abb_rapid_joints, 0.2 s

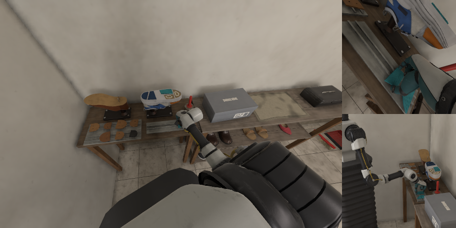R joints 1 19 92 18 -55 1, 453 -343 27, 0 0 -100, 100 -1 0, 36, tips 15 10 124, 15 80 125, 6 44 69, -10 40 61, -21 40 55. Torso joints 438. Base. Head -30 52. Camera 57 -42 754, 54 -31 -79, -50 -87 0
MoveAbsJ [0.6,18.5,92.1,17.5,-55.1,1.3], vmax, fine, tool0;
g_MoveTo 36.2;
Set_thumb [15.5,10.5,124.1];
Set_index [15.2,79.7,125.2];
Set_middle [6.0,43.8,68.9];
Set_ring [-10.0,40.2,61.1];
Set_little [-21.4,39.6,55.2];
Set_torso [438.3];
Set_base [0.0,0.0,0.0];
Set_head [-29.8,51.7];

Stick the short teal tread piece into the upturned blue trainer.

MoveAbsJ [0.6,18.7,92.9,17.6,-55.9,1.6], vmax, fine, tool0;
g_MoveTo 21.3;
Set_thumb [16.0,17.2,123.6];
Set_index [15.7,73.3,124.6];
Set_middle [6.0,43.8,66.4];
Set_ring [-10.0,40.3,60.0];
Set_little [-21.4,40.7,53.5];
Set_head [-29.7,51.6];
